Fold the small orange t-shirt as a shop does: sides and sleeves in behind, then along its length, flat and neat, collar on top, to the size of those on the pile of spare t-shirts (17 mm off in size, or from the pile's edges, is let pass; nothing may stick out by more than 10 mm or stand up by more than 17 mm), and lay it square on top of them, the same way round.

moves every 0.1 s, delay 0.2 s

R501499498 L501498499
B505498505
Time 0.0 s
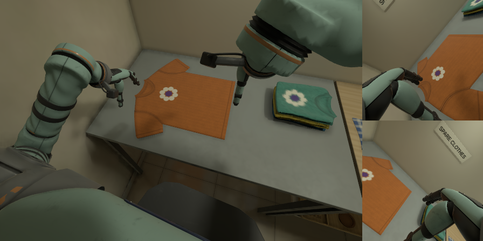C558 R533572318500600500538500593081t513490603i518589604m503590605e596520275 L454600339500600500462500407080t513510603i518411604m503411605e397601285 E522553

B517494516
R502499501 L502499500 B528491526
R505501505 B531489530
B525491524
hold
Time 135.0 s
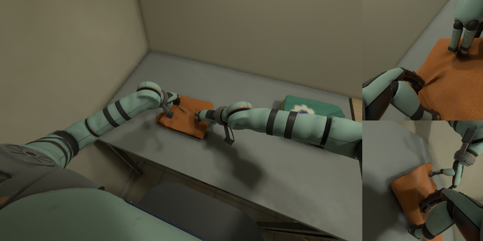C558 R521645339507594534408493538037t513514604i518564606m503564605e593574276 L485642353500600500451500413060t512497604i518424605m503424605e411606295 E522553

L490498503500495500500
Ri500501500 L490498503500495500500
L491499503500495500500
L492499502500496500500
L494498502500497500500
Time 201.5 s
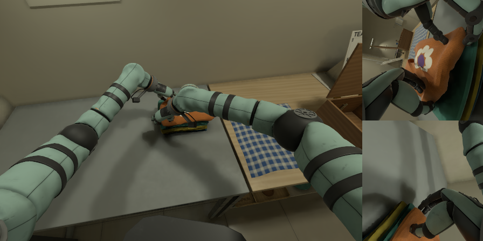C551 R481631353498592539401505484031t512517604i517559605m503560605e561572300 L485630384509592538401504515017t513471602i517443604m503441604e432591306 E508546

Rt502515497i500491498m500496499 Lt500500501i501503500m500502500
Rt503527492i500483495m500492497 L500500499t499503502i501502500m500501501
Rm500492497 Lt499504502i501501501
Rt502513496i500493498m500495499 Lt499504502m500500501
Rt502506499i500496500m500498501 L500501499t500504501
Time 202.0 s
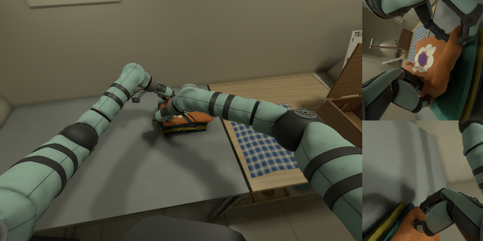C552 R482631353498592539401504484008t512531602i518549603m503553603e561572300 L485630384509592538401503515008t513468602i517447604m503446604e432591306 E508546

Rt501503500i500498500m500500501 Lt500504501i500499501
Rt501497501i500503501m500502501 L499501499500500500500t500506501i500497501m500498501
Rt500493502i500507501m500504501 Lt500508501i500495501m500497501
Rt501492502i500507501m500504501 L500501499i501495501
Rt501492502i500505501 Li501495501m500498500
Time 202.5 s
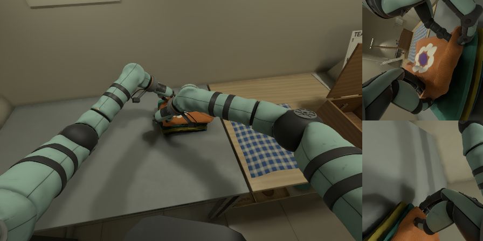C551 R481631353497592539401504484013t512528603i518552605m503554605e561572300 L485630384510592538401504515017t513475604i517446605m503444605e432592306 E508546

R501501500t501492501i500502500 L501500499i501495500
Rt501492501 Li501494500
Rt501496501i500498500m500498500 Lt500499500i501497501m500501500
R502500499t501504500i500496499 Lt500494499i500502500m500502499
R502500499t502514497i499490498m500495499 Lt500498500i500498501m500502500
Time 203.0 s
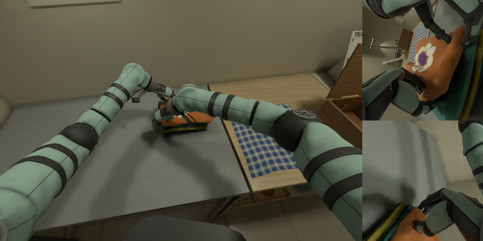C551 R481631353497592539401504484021t512524604i518557605m503557605e561572300 L485630384509592538401504515023t513479604i517444604m503443605e432591306 E508546

Rt503522492i499485495m500493497 Lt500496499i501500500
Rt503519493i499489496 Lt501491498i500504499m500503499
R500501499t502511497i500494498m500497499 Lt501487496i500506498m500505498
R500500499t502508498i500496499 Lt501487496i500507498m500505498
Lt502482493i500512496m500507498
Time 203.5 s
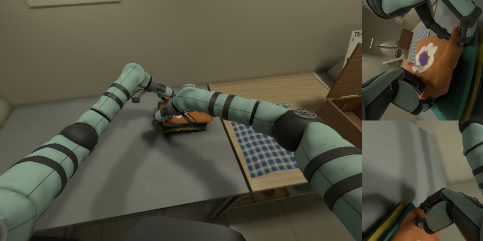C552 R481632353498592539401504484006t512532602i517549604m503552604e561572300 L485630384509592538401504515010t514470603i517448604m503446604e432591306 E508546

Rt502510497i500494498m501497499 Lt502481491i500514495m500507498
Rt503515494i500490496m501495498 Lt503476487i499519493m501509497
Rt503518493i499488496m501494498 Lt503476486i499519492m501509496
Rt505527485i499481491m500490496 L499501499t503475485i498520491m501510496
Rt505530483i499480490m500489495 L499501499t503473484i498521490m500511495
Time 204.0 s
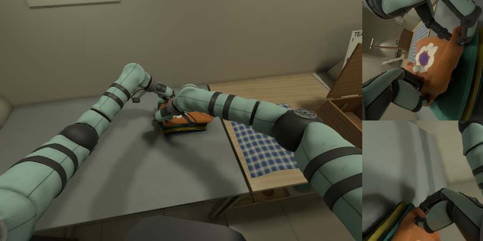C552 R482631353497592539401504484006t512532603i518549604m504551604e561572300 L485630384509592538401504515002t514465602i518450604m504450604e432591306 E508546

Ri500479489
Rt506530483
Rt506530482i501478489m501489495 Lt503472483i498522489m500511495
hold
Rt506531482
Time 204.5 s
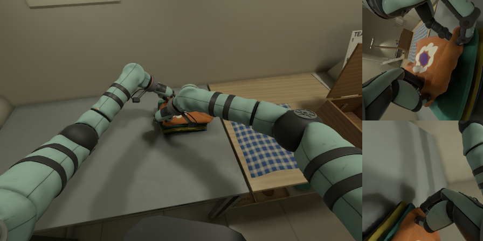C551 R482631354497592539401504484004t512533603i516549604m503551604e561572300 L485630384510592538401504515001t514465602i518450604m504451604e432591306 E508546

Rm500488495
Lm501511495
Ri500477489
hold
hold
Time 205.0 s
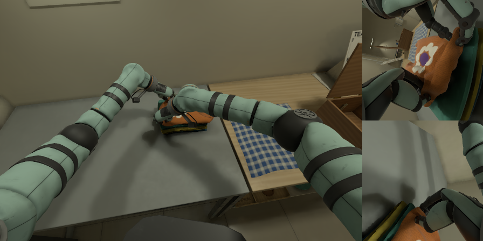C551 R482631354497592539401504484004t512533603i517549604m502550605e561572300 L485630384510592538401504515001t514465602i518450604m504451604e432591306 E508546

Rt506532481i500477488m502488494
hold
R500498499 L499499499500499501500
R501496499 L498497499500498501500
R503493500 L498494500500497500500
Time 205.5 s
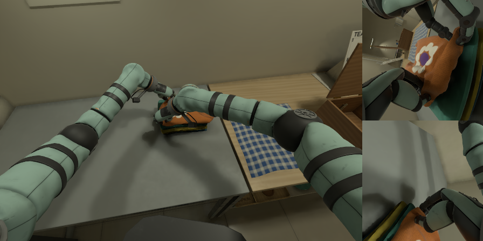C552 R481631353497592539401504484004t512533603i517549605m505550605e562572300 L485630384509592538401504515001t514465602i518450604m504451604e431591306 E508546

R504489499 L498490500500496500500m500512494
R505486499 L499486499501495500500
R505484499 L500484499501494500500i498522489
R506483499 L500484499500494500500
R506482499 L500484500500495501500
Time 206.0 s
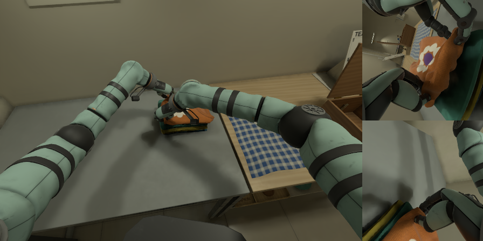C552 R484626353497592539401504484003t513533603i517549605m505550605e565569300 L484625384506592539400504506001t514465602i518451604m505452604e429591305 E508546

R506482500 L501482500500495501500t504471483
R506481499 L502481500500495500500i498523489
R507480499 L502481500500495500500
R507479499 L503480499500496500500
R507478499 L503479499500496500500t504470482i498523488m499512494
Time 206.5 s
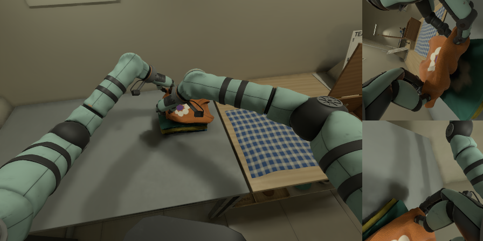C552 R487616354497592539401504484003t513533603i517549605m505550605e569564301 L484616385501592539400503496001t514465602i518451605m505452604e427589306 E508546

R507478500 L503479500500495500500m499513494
R507479500 L505479500500495500500
R509479500 L505480500500496500500
R509479500 L506479500
R510480499e507487500 L507479500501499499500i499524488
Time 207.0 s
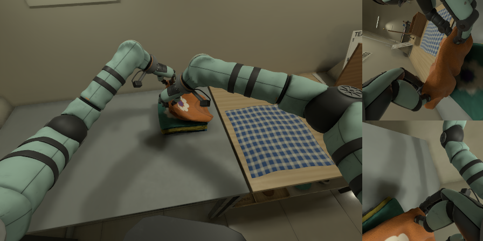C552 R490605354497592539401504484003t513533603i517549605m505550605e573557301 L486605385498592539401503488001t513465603i517451605m504452605e427584308 E508546

R510480500 L509479500501498499500
R511479501 L511480500
R512479500 L513480501t505469481
R513480500500500499500 L514480501500499500500
R514481501 L515480501500499499500
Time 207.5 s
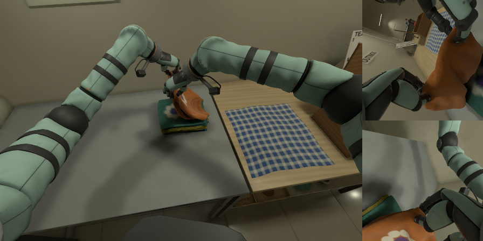C552 R496594355497592539401504484003t513533603i517549605m505550605e578551301 L491595386498592539401504486001t513466603i517452605m504452605e430579312 E508546

R513482501 L515481501500499499500
R514482501 L514482500
R514483501500500499500 L514483500501499500500
R515484501m499488494 L515484501
R515485501 L516485501500500499500
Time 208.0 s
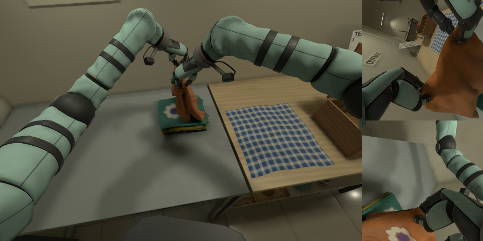C552 R503585356498592539401505484003t513533603i517549605m505550605e583546299 L498585387498592539401505484001t513466603i517452605m504452605e436572315 E508546

R516486501 L516486501500500499500
R517487501500500499500 L517486501
R516488501i499476488 L516487501501500499500
R515489501 L515488500
R513490501 L513490500
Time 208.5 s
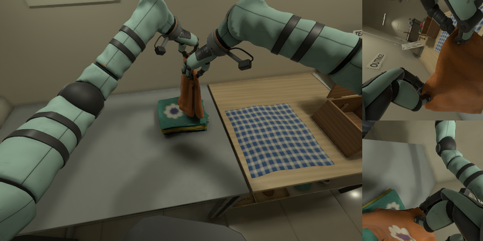C552 R512578358499592539402506484003t512533603i517549605m503549604e587543297 L507579389499592540401506484001t513466603i517452605m504452605e443566317 E508546

R510492501500500499500m501488495 L511492500
R507495500t505533481 L507495500
R505496500m501488494 L504496499
R502497499
Rt505533480i499476487m500487494
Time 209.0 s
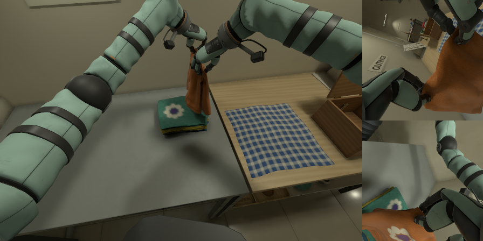C552 R517575359500592539402507483003t513533603i517549605m504549605e590542296 L513576390499592540401506484001t513466603i517452605m504452605e448562317 E508546

hold
Ri499475487
Rt506534480
hold
R499499499 L499498498
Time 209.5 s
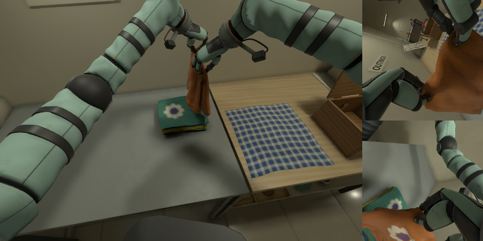C552 R518575359500592539402507483003t512533603i517549605m502549605e590542296 L513576390499592540401506484001t513466603i517452605m504452605e448562317 E508546

Rt506534479m502487493
hold
Ri499474486
hold
hold
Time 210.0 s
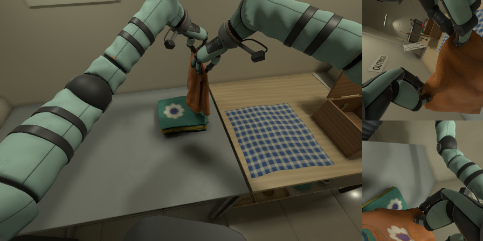C552 R517575359500592539402507483003t512533604i517549605m502548605e590542296 L513576390499592540401506484001t513466603i517452605m504452605e448562317 E508546

hold
hold
hold
hold
hold
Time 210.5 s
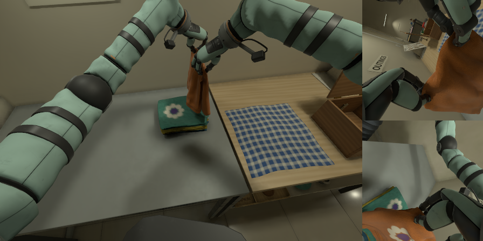C552 R517575359500592539402507483003t512533604i518549605m501548605e590542296 L513576390499592540401506484001t513466603i517452605m504452605e448562317 E508546

R501498498 L501499499
R503498498501500500500 L502499500
R505499498 L504498500
R506499498 L505497500500500499500
R506499498 L504498500
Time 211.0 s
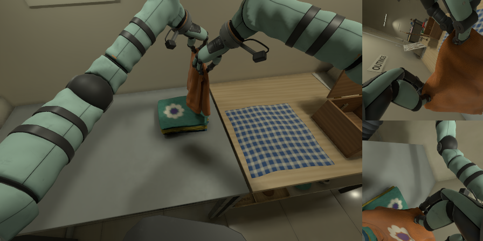C552 R519575359500592540402507484003t512533604i518549605m501548605e591542296 L514576390499592540401506484001t513466603i517452605m504452605e450562317 E508546

R505499498 L503498500
R503499498 L503498500
R502498499501501500500 L502498499
R502498499 L501498498
R501499498500500500500
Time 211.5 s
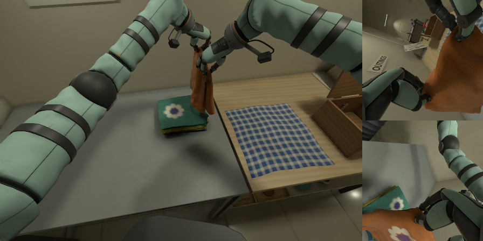C552 R521575359500592540402507484003t512533604i518549605m501548605e593542295 L516576391500592540402507484001t513466603i517452605m504452605e452560317 E508546

hold
R499498499
hold
hold
hold
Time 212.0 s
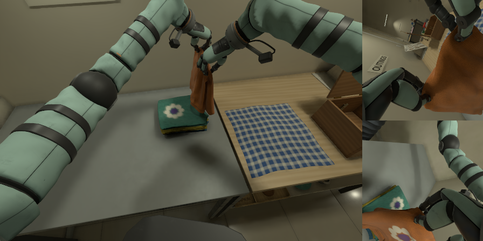C552 R521575359500592540402507484003t512533604i518549605m501548605e593542295 L516576391500592540402507484001t513466603i517452605m504452605e452560317 E508546

hold
hold
hold
hold
hold
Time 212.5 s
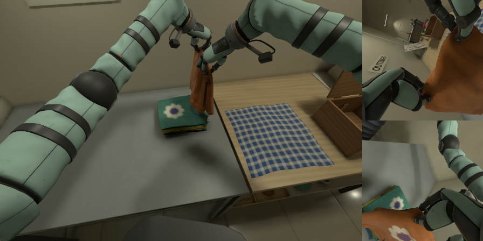C552 R521575359500592540402507484003t512533604i518549605m501548605e593542295 L516576391500592540402507484001t513466603i517452605m504452605e452560317 E508546

hold
hold
R503499499 L503498499500500499500
R506499499501500498500e501496499 L506498500500500498500
R510499499501500496500 L510499500501499496500
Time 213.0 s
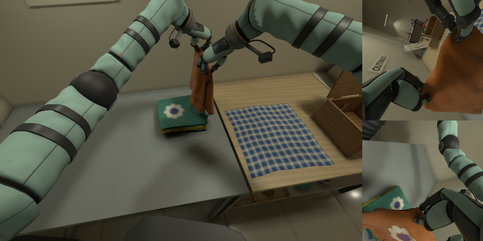C552 R522576359500592540402507484003t512533604i518549605m501548605e593542295 L517576391501592540402508484001t513466603i517452605m504452605e452560317 E508546

R513499500501500495500 L513499500502499494500
R514501500501500493500 L513501500502500493500
R514502500501500492500 L513502500502500493500
R511502500501500492500 L511503500502500493500
R509503500501500492500 L509504500502500492500
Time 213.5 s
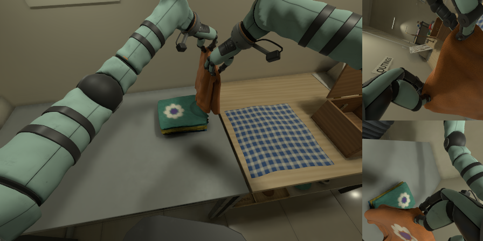C552 R529577359510590542403518484003t513533604i518548605m502548605e595540293 L524577393510590542403518484001t513465603i517452605m504452605e455562316 E508546

R506504499501500492500 L506504499502500492500t505469481i499524487
R503505499501500492500t505535479 L503505498502500492500
R500507498501500494500 L499507498502500493500m500513493
R497510498501500495500 L496509498501500495500
R494512498501500496500 L494512498501500496500t505469481
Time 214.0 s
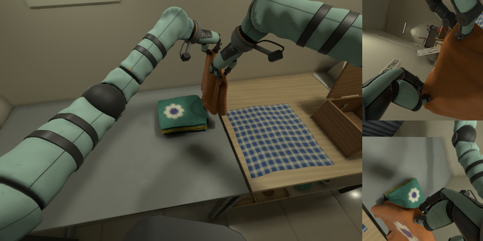C552 R533580360522587543406531484003t513533604i517548605m502548605e594538294 L527580393522587545407532484001t513465603i517452605m503452605e454569315 E508546

R492512497501500497500 L493513497501500497500
R490510497500501497500 L490511497500500498500
R488508497500501497500 L488508497500500497500
R487507497501500498500 L486506496
R485506496501500498500 L485506496500500498500
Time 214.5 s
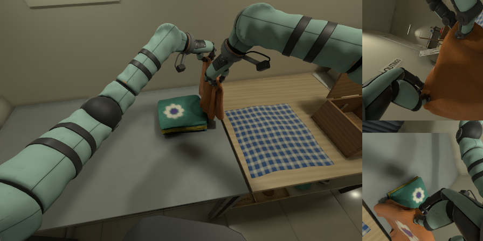C552 R529587359528585544409538485003t513532604i517548605m502547605e590540296 L523587393527585546409538485001t512465602i517452605m501452605e449577313 E508546

R485506496500500498500 L485507496500500498500
R486506496500500498500 L486507496501500498500
R487507496501500498500 L486506496501500498500
R486507496 L486506496500500498500
R487507497500500499500 L487507496
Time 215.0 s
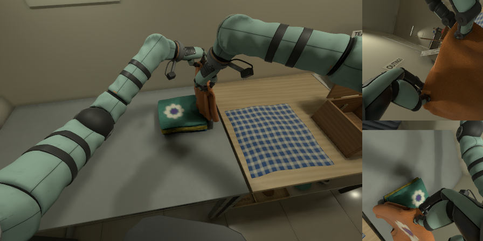C552 R521592358531584545410541485003t513532604i517548605m502547604e584541298 L516591391530583546410541485001t512465602i517452605m501452605e443584311 E508546

R487507497500500499500 L487507496500500499500
R487507496501500499500t505536478 L487507497500500498500
R487507496501500498500 L487507497
R487507496 L488507496501500499500
R487507497500500499500 L488507496500500499500
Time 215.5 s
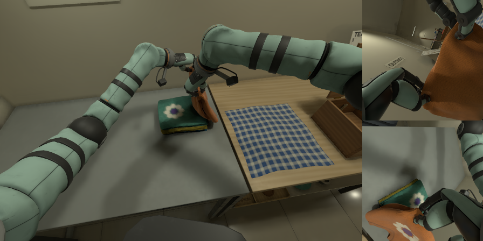C552 R514596357533583545411544486003t513532604i517548605m502547604e578543300 L508596390533582546411544485001t512465602i517452605m501452605e437589308 E508546

R488507497500500499500 L488507497500500499500
R489507496 L488508497500500499500
R488508496501500499500e487503503 L488508497500500498500
R488508497e486503503 L488508496
R488508497500499499500e487504502 L488508496
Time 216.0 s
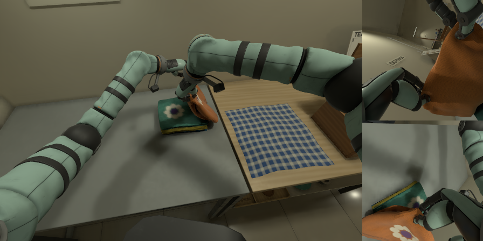C552 R507601355535582545412545486003t513532604i517547605m502547604e572544302 L502601389535581547413546485000t512465602i517452605m501452605e433593304 E508546

R489508496500499499500e487506502 L489508497
R489508497501500499500 L489509497501500499500
R489508497 L489509497
R490509496 L489508497500500499500
R489509496500500499500 L489509496
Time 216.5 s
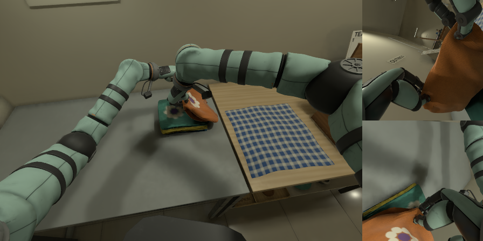C552 R500607355536581546413547486003t513532604i517547605m502547604e565547303 L495607388536580547413547485000t512465602i517452605m501452605e429597301 E508546

R489509497 L490509496
R489509497 L489509497500500499500
R490509496501500499500 L489509497
R491509497 L490509497501500499500
R490509497501500499500 L490509497
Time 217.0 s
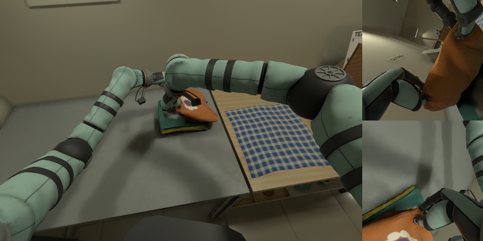C552 R494613353538580546414549486003t513532604i517547605m502547604e559550303 L489613387537580547414549485000t512465602i517452605m501452605e426600298 E508546

R490509497 L490509497500500499500
R490509496500500499500 L490510497500500499500
R490510496500500499500 L491510497500500499500
R490510497501500499500 L491509497500500499500
R490509497501500499500 L490509497501500499500
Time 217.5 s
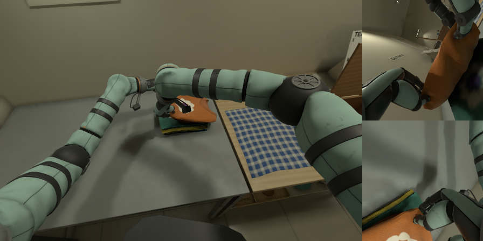C552 R488619352540580546415551486003t513532604i517547605m502547604e551554302 L483619386539579547415551486000t512465602i517452605m501452605e425603295 E508546

R491509497 L491509497
R492508497500500499500 L491509497500500499500
R493507497 L493507497
R494506497 L495505497
R496503498 L497503498
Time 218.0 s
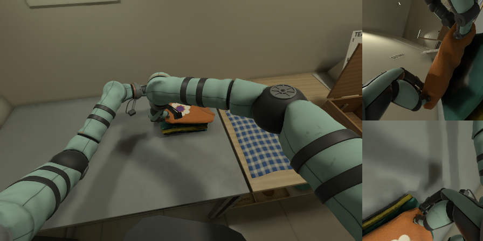C552 R483624352541579546416552486003t513532604i517547605m502547604e544558301 L478625385541578548416553486000t512465602i517452605m501452605e424605292 E508546

R499501499501500499500 L498501498
hold
hold
hold
hold
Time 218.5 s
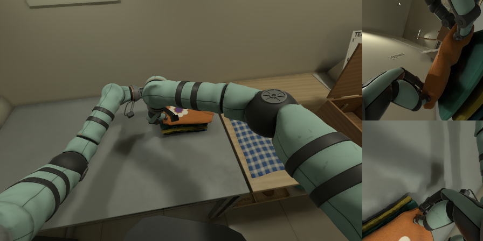C552 R482626352542578546416553486002t513532604i517547605m502547604e542559300 L477626384541578548416552486000t512465602i517452605m501452605e423605292 E508546

L501498499500500499500
R501498498
R502498498 L502498499
hold
hold
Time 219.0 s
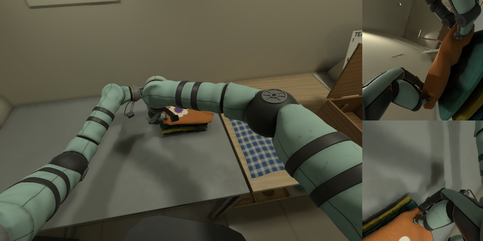C552 R482626352542578547416553486002t513532604i517547605m502547604e543559300 L477626385542578547417553486000t512465602i517452605m501452605e424605292 E508546

hold
R500498498 L500498498
R499499497 L499498498
R498499497 L498499497501500500500
R497500497500500499500 L497499497
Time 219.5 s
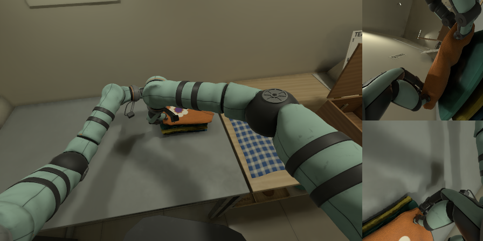C552 R482626351542578547416553486002t513532604i517547605m502547604e543559300 L477626384541578547417553486000t512465602i517452605m501452605e424605292 E508546

R497500496 L496500497
R497500496 L496501496501500499500
R497501496501500499500 L497502496
R497502496 L498501497500500499500
R498501497500500499500 L498501498500500499500
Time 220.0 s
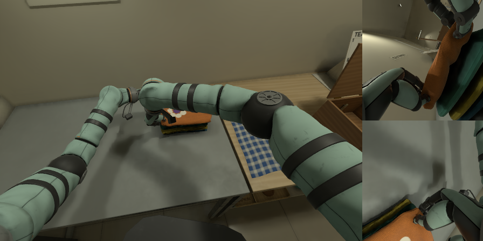C552 R480627350543577547417554486002t513532604i517547605m502547604e540560299 L475627383542576549417554487000t512465602i517452605m501452605e423607290 E508546

R499501498500500499500 L498501498
R499501498 L499501498500499499500
hold
hold
hold
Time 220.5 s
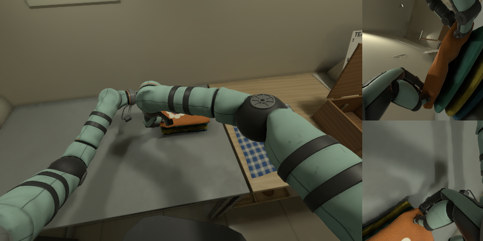C552 R479629350544577547418555486002t513532604i517547605m502547604e538561299 L473629383543576549418556486000t512465602i517452605m501452605e423607289 E508546

hold
Rt505536479
Rt503529485i499481491m502491496 Lt504476487i499519490m503510495
Rt501513495i500492497m502498499 Lt502491497i500509496m502504498
Rt499500500i500501500m501502501 L500498498500501500500t501505502i500499500m502498500
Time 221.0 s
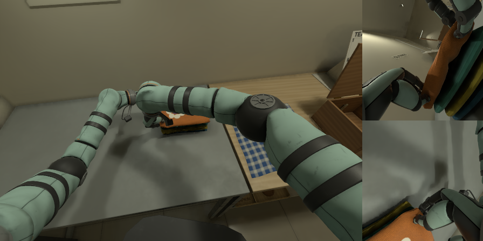C552 R479629350544577547418555486003t513532604i517547605m502547604e538561299 L473629383543576549418556486001t512465602i518452605m502452605e423607289 E508546

Rt499495500i500505500m501506501 Lt500509502i500496500m500496500
Rt499497500i500502500m501503501 L501498499i500497500m500497500
R501498498500500499500t499493499i500507500m501507500 Lt500510501i500494500m500495500
Ri500504500m500504500 Lt500505500i500496500
Rt500497500i500503500m500502500 Lt500502500i500498500
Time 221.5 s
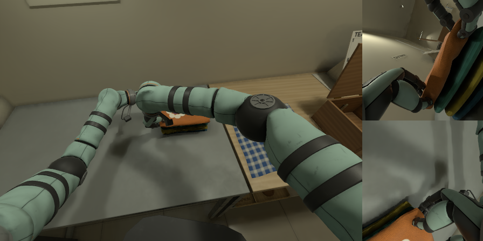C552 R479629349544576547418556486012t513527605i518552605m504552606e538561299 L473629383544576548418556487013t512474605i518448605m503448605e423607289 E508546

Rt500498500i500502500m500501500 Lt500501500i500498500m500498500
Rt500498501i500502500m500502500 Lt500501500i500498500m500498500
Rt500498500i500503500m500503500 Lt500502500i500497500m500497500
Rt500497500i500503500m500503500 Lt500503500i500497500m500497500
hold
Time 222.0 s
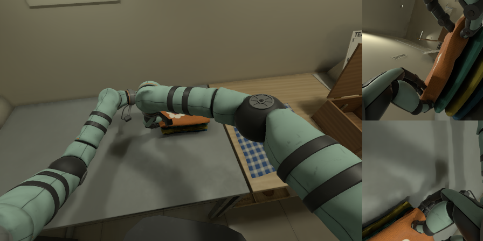C552 R479629349545576547418556486022t512522605i518556605m504557606e537561299 L473629383544576548418556487021t513477605i518444605m503444605e423607289 E508546

Rt501496500i500504500m500504500 Lt500504500i500496500m500496500
R501497499t501498500i500502500m500502500 L501497498t500502500i500498500m500498500
Rt500495500i500504500m500505500 Lt500505500i500496500m500495500
Rt500498500i500502500m500502500 Lt500502500i500498500m500498500
R500497498500500501500t500496500i500503500m500503500 L500496498500500501500t500504500i500497500m500497500
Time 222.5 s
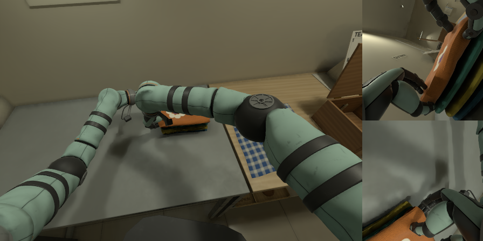C552 R479628350545576547418556486030t513519604i518561605m504561606e537561299 L473629383544576548418556487029t512481605i518439605m503439605e423607289 E508546

R499495497500500502500t500498500 L499495498
R497492496500500502500t500497500i500502500m500502500 L498493497500500502500t500503500i500498500m500498500
R496491495500500502500i500502500m500502500 L497490495i500498500m500498500
R495490494t500498500 L496488494500500502500t501502500
R494488493500500502500t500498500i500502500m500502500 L495488494i500498500m500498500
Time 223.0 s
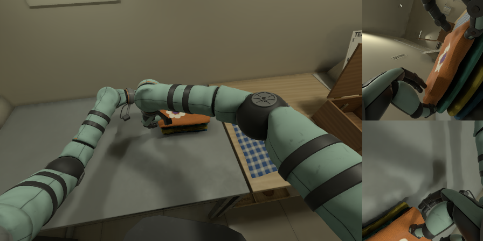C552 R477626349543577547417554486037t513515604i518564605m504564606e538559299 L472626382542577548417554486037t512485605i518436605m503436605e420607289 E508546

R494487493 L494488494500501502500t500502500
R496487493499500502500t500498500i500502500 L494488494t500502500i500498500m500498500
R497488494499500502500e501491501 L495488494499500502500
R499488494500501502500m500501499 L495488494
R502488494499505504500i500501500 L495489494498498503500t500501500
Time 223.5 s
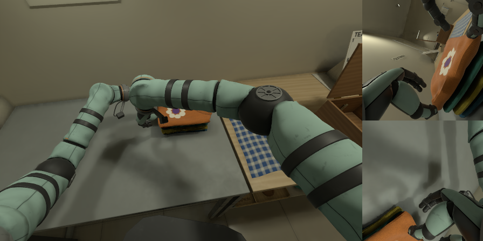C552 R474620345540579546415551486041t512512604i518566605m504566606e539555300 L469620379539579548415550486041t513488605i518434605m503433605e415605287 E508546

R505489494497509506500t500499500i500501500m500502500 L495489494497496505500t500501500i500499500m500499500
R510488495497511507500 L495489494496496506500
R513487495497511507500t500498500i500501500 L494490493496496506500t500502500i500498500m500498500
R516488495496511507500i500501500m500501500 L494490493496496506500m500499500
R518488495496511507500i500502500m500501500 L494490493496496506500t500502500m500499500
